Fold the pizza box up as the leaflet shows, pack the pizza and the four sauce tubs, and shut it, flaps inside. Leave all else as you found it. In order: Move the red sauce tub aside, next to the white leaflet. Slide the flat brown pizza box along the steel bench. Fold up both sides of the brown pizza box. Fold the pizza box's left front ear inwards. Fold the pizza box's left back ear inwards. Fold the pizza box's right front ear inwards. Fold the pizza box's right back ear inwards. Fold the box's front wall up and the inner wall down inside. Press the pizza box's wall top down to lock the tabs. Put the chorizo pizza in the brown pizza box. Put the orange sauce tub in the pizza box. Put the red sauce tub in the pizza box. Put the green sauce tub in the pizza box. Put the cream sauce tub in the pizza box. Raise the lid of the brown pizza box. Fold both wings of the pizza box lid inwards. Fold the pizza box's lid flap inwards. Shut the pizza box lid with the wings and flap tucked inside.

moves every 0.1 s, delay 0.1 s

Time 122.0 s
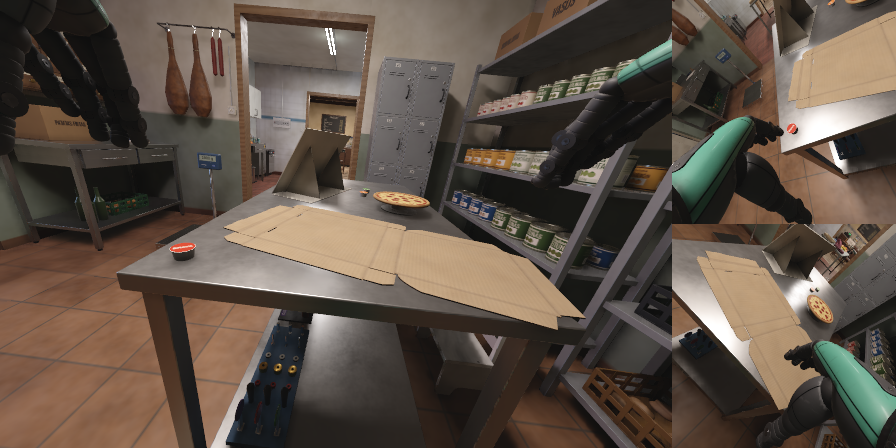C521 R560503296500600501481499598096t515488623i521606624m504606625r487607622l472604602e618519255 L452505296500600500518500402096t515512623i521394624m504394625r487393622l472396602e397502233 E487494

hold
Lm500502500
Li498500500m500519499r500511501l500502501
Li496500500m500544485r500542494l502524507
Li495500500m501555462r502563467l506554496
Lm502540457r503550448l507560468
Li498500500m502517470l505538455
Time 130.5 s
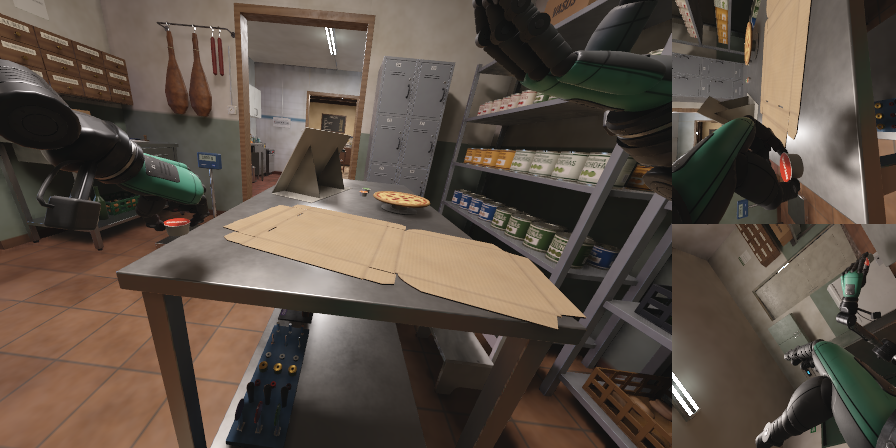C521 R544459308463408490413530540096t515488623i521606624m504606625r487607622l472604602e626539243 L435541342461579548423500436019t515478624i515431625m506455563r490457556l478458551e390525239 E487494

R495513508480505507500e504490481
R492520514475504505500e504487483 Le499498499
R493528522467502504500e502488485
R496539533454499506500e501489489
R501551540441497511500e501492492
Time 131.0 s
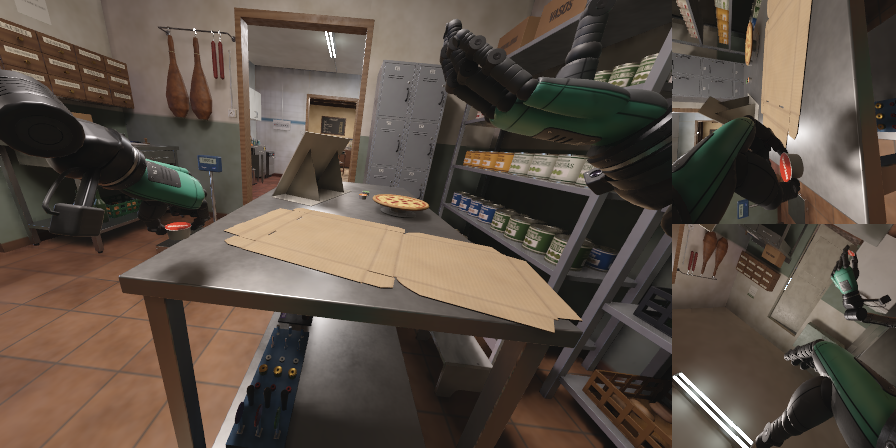C520 R542469317474409533412537531096t515488623i521606624m504606625r487607622l472604602e628535235 L435542343461579548423500436019t515478624i515431625m506455563r490457556l478458551e389525240 E487494

R506556535434497515500e500493494
R508561521433498518500e501498495
R507563507434499519500
R506561497435501519500
R507554490439503519500
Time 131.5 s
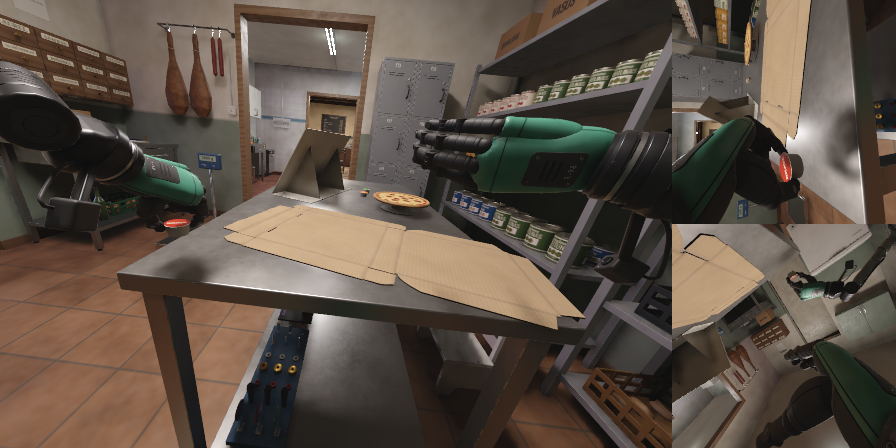C521 R545500332487484598402519490096t515488623i521606624m504606625r487607622l472604602e629531232 L435542342461579548423500436019t515478624i515431625m506455563r490457556l478458551e389526239 E487494

R508545486445505519500e500504504
R510535486452508518500e500507506
R510527486457510517500e499508508
R510521487460511515500
R509517487463512514500
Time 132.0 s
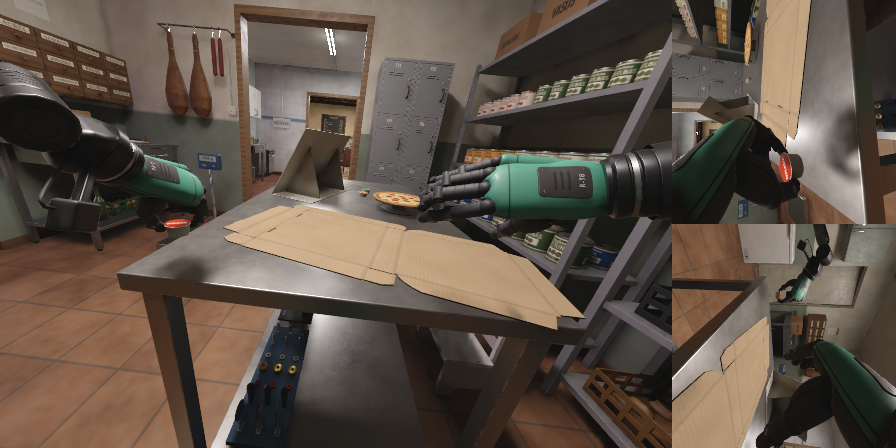C521 R549523325487562578402479501096t515488623i521606624m504606625r487607622l472604602e629533233 L435542342461579547423500436019t515478624i515431625m506455563r490457556l478458551e389525239 E487494

R508513487467512512500
R508511486470511510500
R507509487472510509500
R506507488475510508500
R505506489477509506500
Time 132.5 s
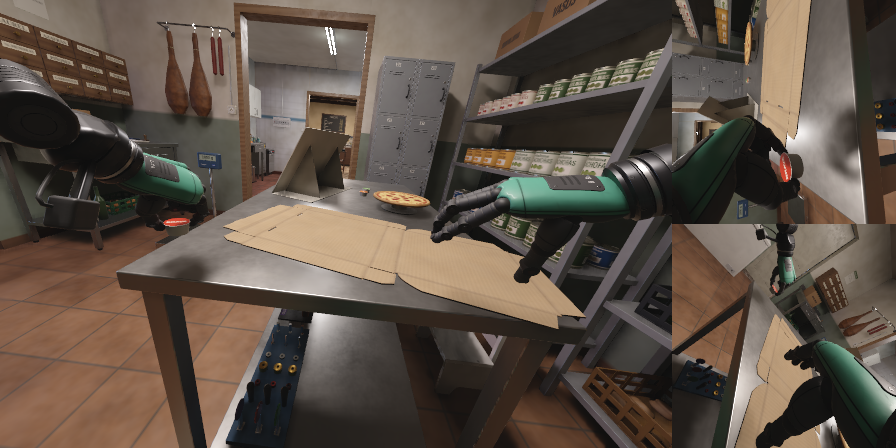C521 R553530317482591538411469533096t515488623i521606624m504606625r487607622l472604602e628534236 L435541342461579548423500436019t515478624i515431625m506455563r490457556l478458551e390525239 E487494

R504504490480508505500
R503503491483507504500
R503502492486506503500
R503501493489505502500
R502501495492503501500
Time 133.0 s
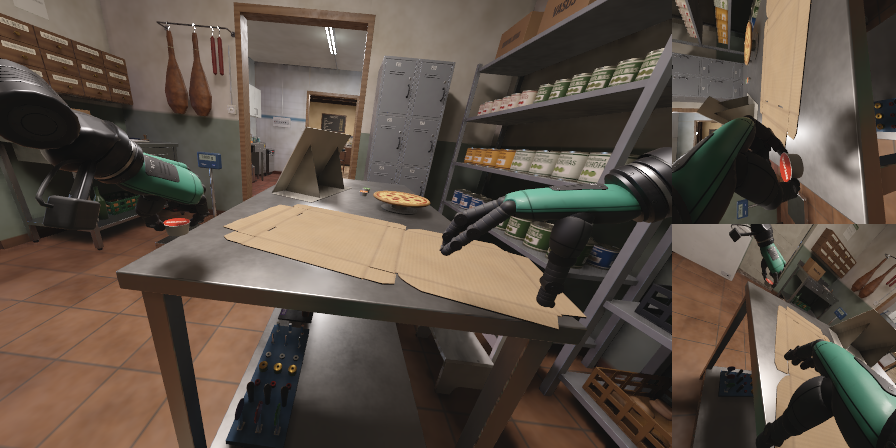C521 R554533312477597511419475553096t515488623i521606624m504606625r487607622l472604602e628536238 L435541342461579547423500436019t515478624i515431625m506455563r490457556l478458551e390525239 E487494

R501501497495502501500
hold
hold
hold
R500498499 L500498499
R500494499e500497500 L500494499e501500501
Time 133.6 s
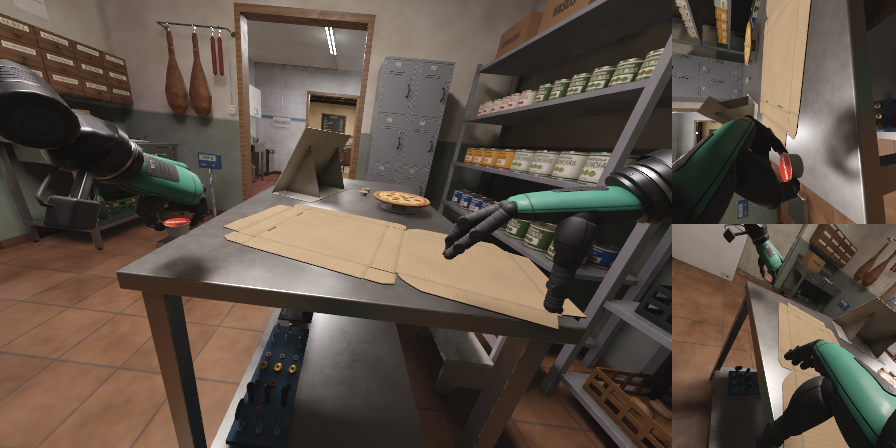C521 R555533311476597506420477556096t515488623i521606624m504606625r487607622l472604602e628536238 L435541342461579547423500436019t515478624i515431625m506455563r490457556l478458551e390525239 E487494

R500489498e500492500 L500488499e502499501
R500483498501500500500e500487499 L500482498501500500500e504493500
R500481498e500484500 L500480498e504488498
R501477499e499483501 L500477498e506483497
R500474499e498482503 L500474499e507480497
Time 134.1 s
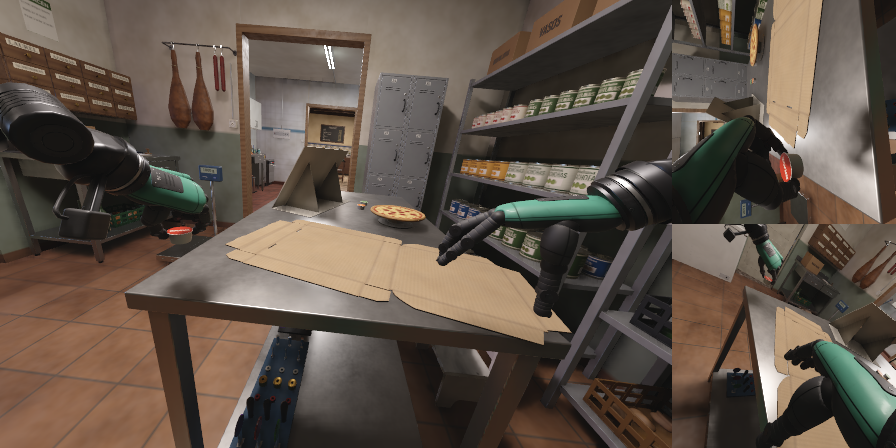C518 R553535315476597506420477556096t515488623i521606624m504606625r487607622l472604602e627541244 L433542346461578548423501436019t515478624i515431625m506455563r490457556l478458551e390532243 E487494

R500471499501500500500e496484506 L501470499e508478498
R500473499e495486506 L500473500e508480498
R500475500e496484504 L500476500e507479497
R500478500e497481500 L500478500501500501500e506479496
R500480499e498480498 L500480499e506479495
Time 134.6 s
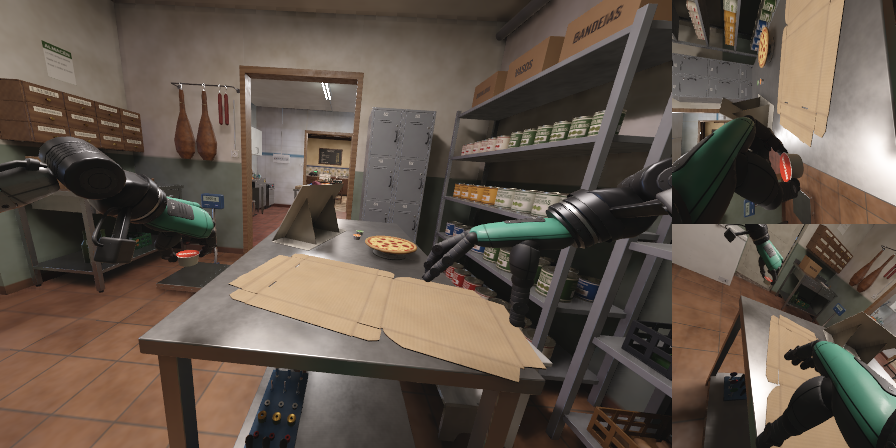C513 R551539324476597507420476555096t515488623i521606624m504606625r487607622l472604602e623551256 L431546354460578548424501435019t515478624i515431625m506455563r490457556l478458551e392539250 E487494

R500478499e497479498 L501477500e507477496
R500476500e497477499 L500476500e507476496
R500477500e497479500 L500478500e507478497
R500481500e498481498 L500482500e506480496
R500480500e497481498 L500480500e507479497
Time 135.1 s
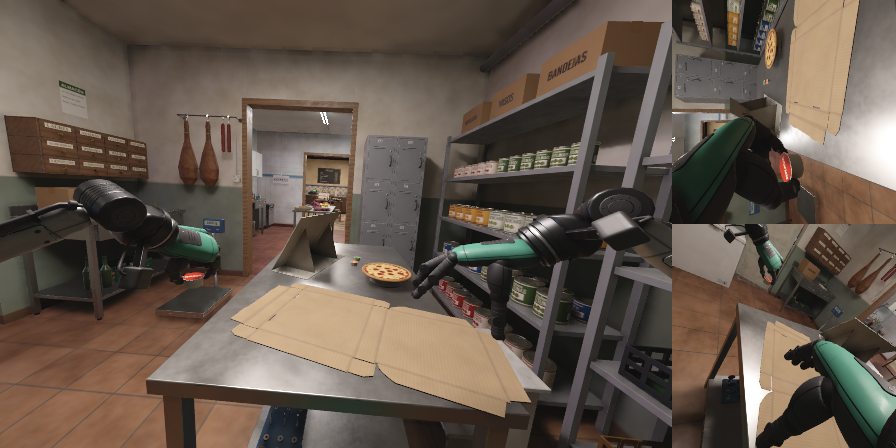C509 R549544333476597506420476554096t515488623i521606624m504606625r487607622l472604602e620556265 L429551362459578548424500435019t515478624i515431625m506455563r490457556l478458551e393544256 E487494

R501477500e496478499 L500476499e507477496
R500476500e497477498 L501477499e508477497
R500477500e497477498 L500478500e508477497
R499477500e496478499 L499477500e508477497
R500476501e496477499 L500476500e508476497
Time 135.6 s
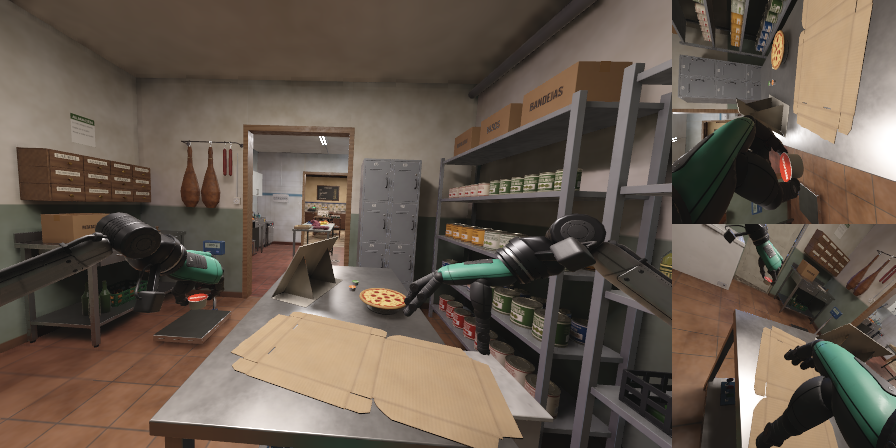C505 R547548341476597506419476554096t515488623i521606624m504606625r487607622l472604602e616561273 L426556370459578548424501435019t515478624i515431625m506455563r490457556l478458551e395548262 E487494

R500476500e496477499 L500477500499500499500e508476498
R500478500e497478498 L500478500e508477498
R500479500e497479498 L500478500e507478498
R500478500e496479499 L500479500e507479498
R500478500e496478499 L501479500e507479498
